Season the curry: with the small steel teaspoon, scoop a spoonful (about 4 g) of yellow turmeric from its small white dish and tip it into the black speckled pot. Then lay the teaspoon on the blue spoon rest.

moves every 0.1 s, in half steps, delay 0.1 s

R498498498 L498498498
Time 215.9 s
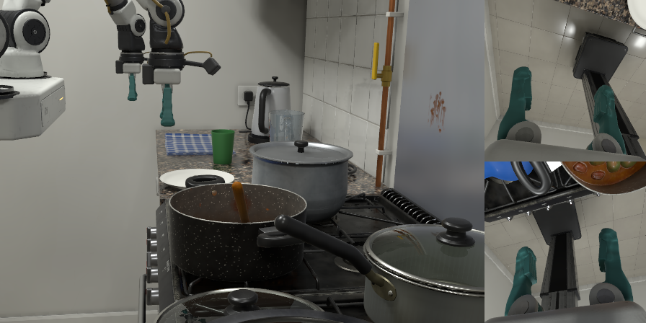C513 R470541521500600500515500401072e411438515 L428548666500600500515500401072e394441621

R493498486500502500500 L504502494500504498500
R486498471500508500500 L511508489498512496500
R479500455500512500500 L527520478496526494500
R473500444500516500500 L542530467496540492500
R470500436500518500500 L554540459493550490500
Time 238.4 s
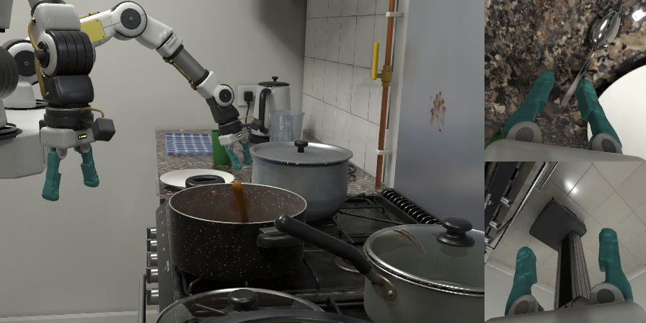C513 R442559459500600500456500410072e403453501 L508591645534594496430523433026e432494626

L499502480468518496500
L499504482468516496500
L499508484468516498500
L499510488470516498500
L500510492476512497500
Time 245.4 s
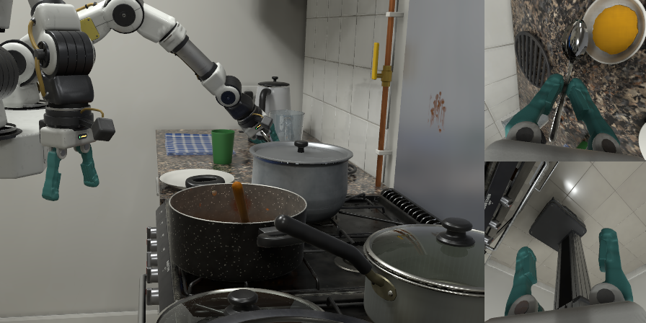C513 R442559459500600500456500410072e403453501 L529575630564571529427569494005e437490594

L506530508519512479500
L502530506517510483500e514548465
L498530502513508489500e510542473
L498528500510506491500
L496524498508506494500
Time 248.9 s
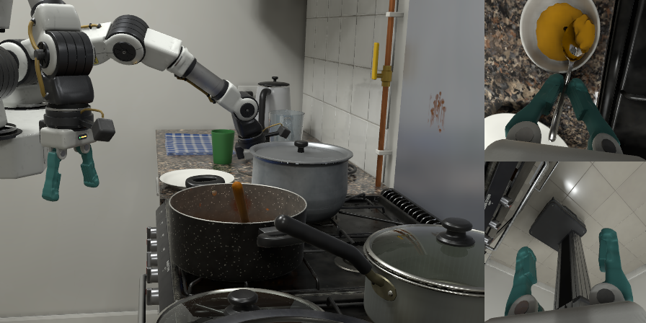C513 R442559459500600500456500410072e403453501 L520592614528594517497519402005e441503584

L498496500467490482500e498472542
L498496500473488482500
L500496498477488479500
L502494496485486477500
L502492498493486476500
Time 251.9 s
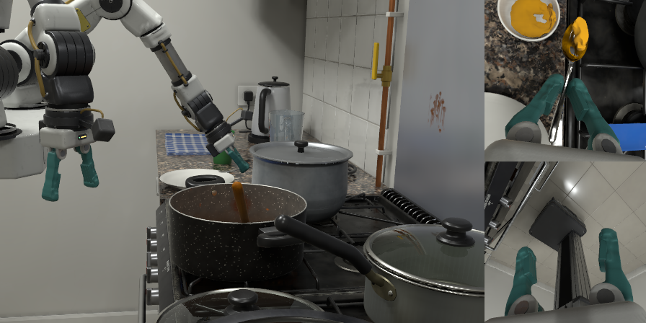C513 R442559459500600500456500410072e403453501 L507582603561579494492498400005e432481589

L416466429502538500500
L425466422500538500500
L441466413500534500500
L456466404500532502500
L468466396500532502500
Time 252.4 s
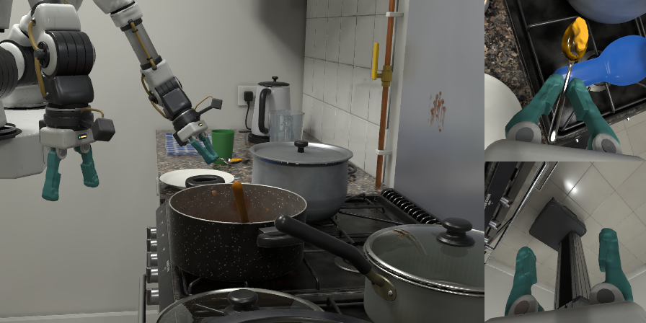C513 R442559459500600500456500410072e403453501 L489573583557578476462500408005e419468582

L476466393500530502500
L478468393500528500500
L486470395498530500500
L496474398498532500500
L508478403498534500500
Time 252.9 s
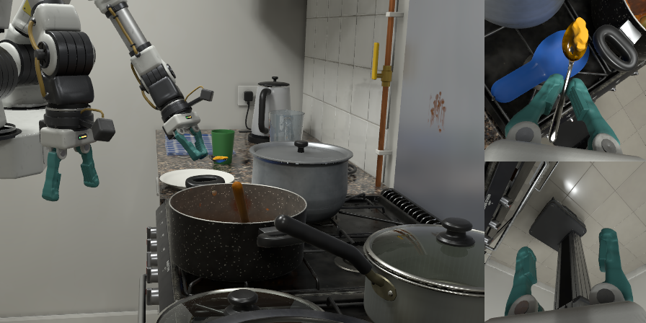C513 R442559459500600500456500410072e403453501 L484565555549579462439500421005e410463580

L521484409500536500500
L529490412500538500500
L533490414498540500500
L531490414500538498500
L531490418502536496500
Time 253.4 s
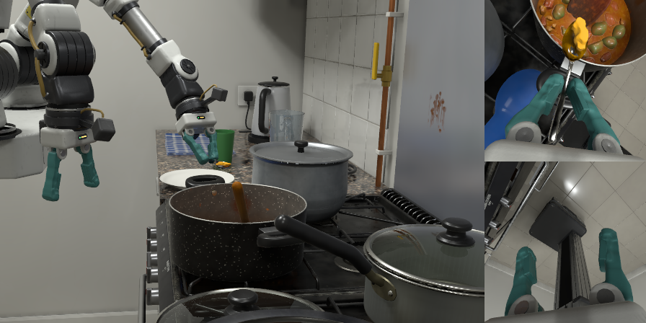C513 R442559459500600500456500410072e403453501 L491562530533579448416500446005e415469574

L526492430506530492500
L521494449511524487500
L512494467517518479500
L507494484520512473500
L505494490522510471500
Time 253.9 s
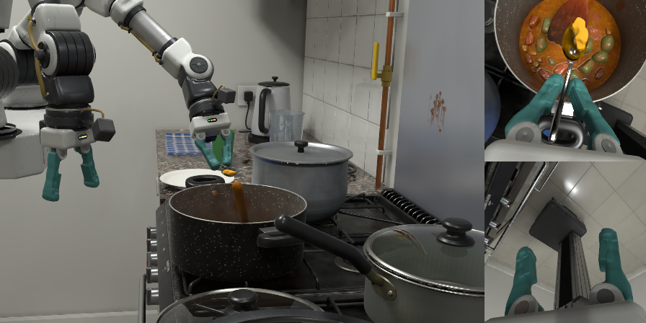C513 R442559459500600500456500410072e403453501 L497561515532581451407517469005e418476565

L504496492522510471500
L506496492522512469500
L505496490522512469500
L503496488520512469500
L503496490518514469500
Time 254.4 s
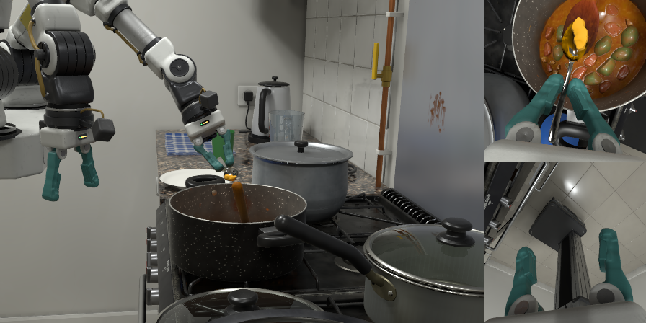C513 R442559459500600500456500410072e403453501 L499560512549579462413547485005e414476559

L503496490518514469500
L503496490518514469500
L503496488518514469500
L501496488518514469500
L502494492518512467500
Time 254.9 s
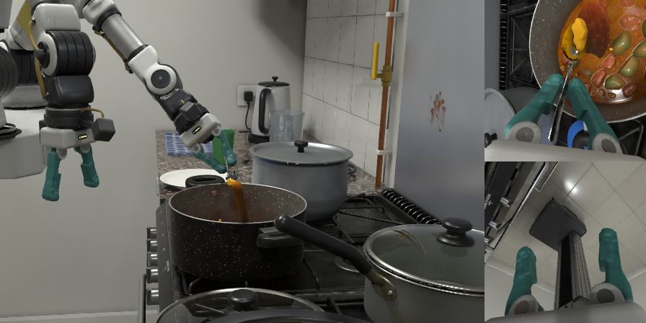C513 R442559459500600500456500410072e403453501 L500560509564569467427569504005e412477557

L498492496518510467500e493504490
L496492498518506467500e489506485
L496492500518504467500e483510477
L496492498520504467500e480514471
L496492500520506467500e480516471
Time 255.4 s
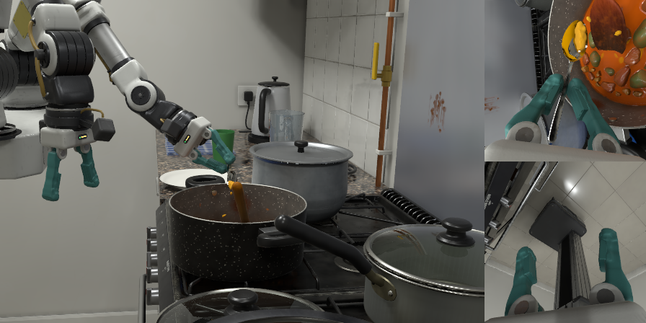C513 R442559459500600500456500410072e403453501 L500558507581551472454586523005e408479552

L494492500520506467500e482516471
L494492498520506469500e484518475
L496492498522508469500
L496492498522508469500
L496492498522510469500
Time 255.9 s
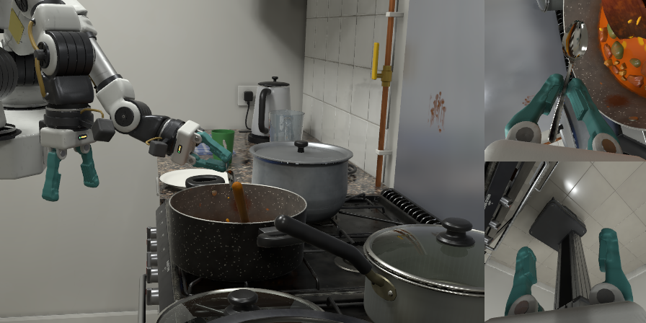C513 R442559459500600500456500410072e403453501 L500557507591531474482588543005e404483546

L496492498522510471500
L496492498522512473500
L496492498523512475500
L496492498519510479500
L496494498513508485500
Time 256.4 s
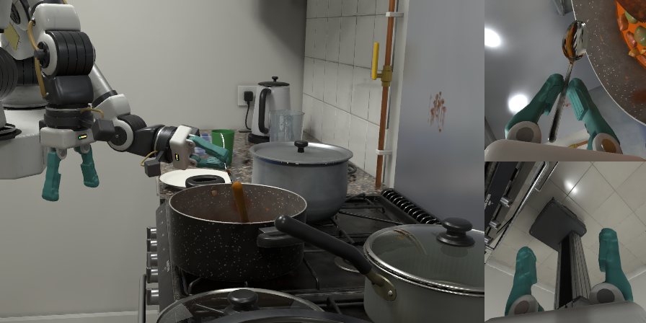C513 R442559459500600500456500410072e403453501 L499555506594516470505580559005e403487542

L498496500506504492500
L498498502502502496500
hold
hold
hold
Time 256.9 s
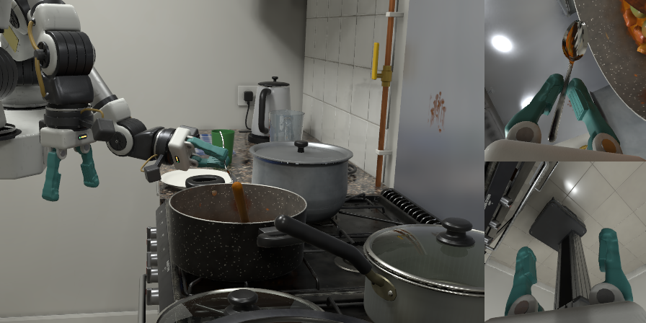C513 R442559459500600500456500410072e403453501 L499555505594512468512577562005e402489541

L498498506496498504500
L499496510494496508500
L499496516489494517500
L499494520485492525500
L499494524484490531500
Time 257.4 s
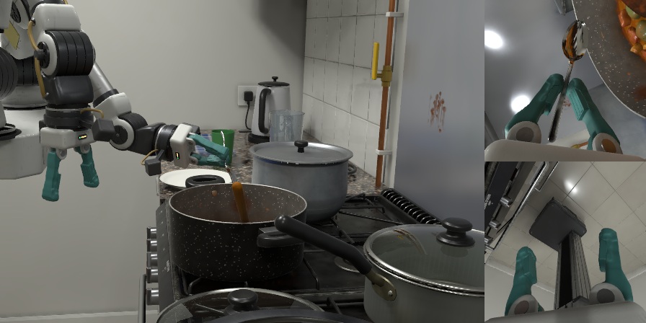C513 R442559459500600500456500410072e403453501 L499555508593521470500582557005e403485544

L502494526482490531500
L502494528482490533500
L500494526484490535500
L500494528484492535500
L498496532484492535500
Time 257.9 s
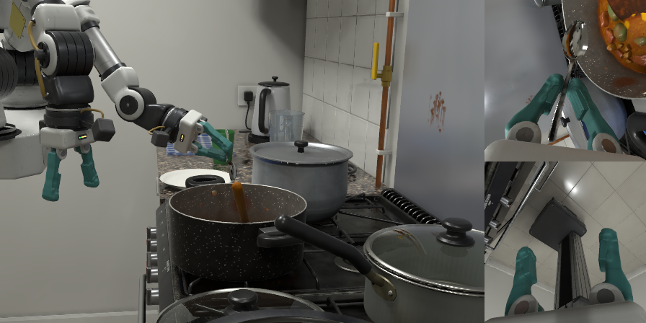C513 R442559459500600500456500410072e403453501 L500554514586544474470585543005e405476553

L495500542484490533500
L489502551486488533500
L486506561486488533500
L482508565484488533500
L482510569484486533500
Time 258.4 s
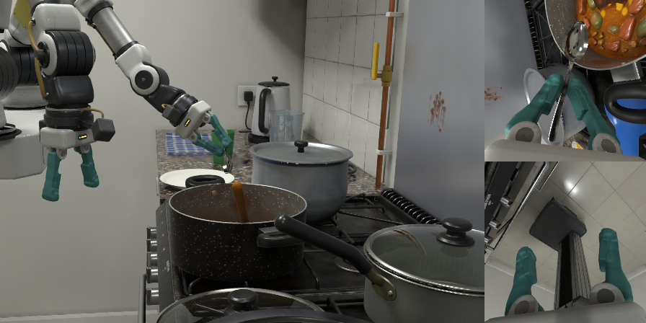C513 R442559459500600500456500410072e403453501 L498555528572564474442577527005e408468566

L482510569484486533500
L482510567484488533500
L482510565486490533500
L482510567486490535500
L482508567484490533500
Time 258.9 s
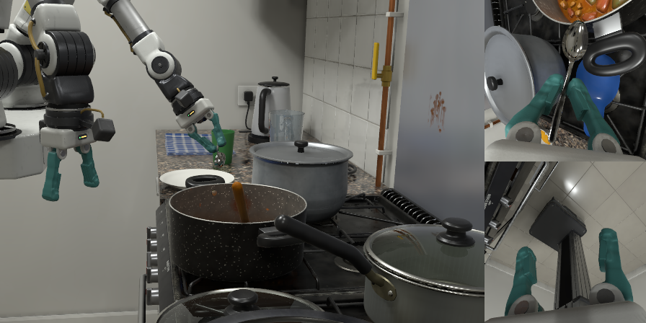C513 R442559459500600500456500410072e403453501 L494558545554580472419558509005e413464583

L484510569486490531500
L486514573488486527500
L493518577491478517500
L497520582494470508500
L499524586498466504500
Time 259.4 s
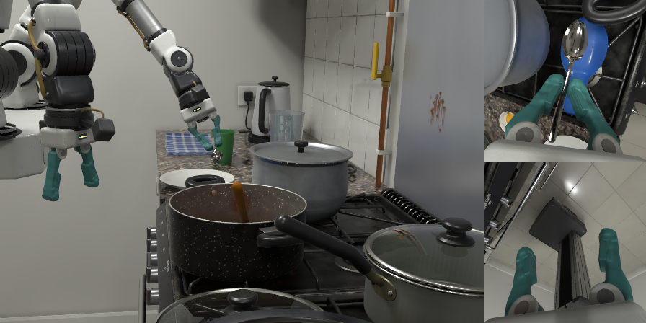C513 R442559459500600500456500410072e403453501 L491562562542586471410542492005e414463594

L499524588500462502500
L499524586500462500500
L501524584500462500500
L505524584500464502500
L513520583500468504500
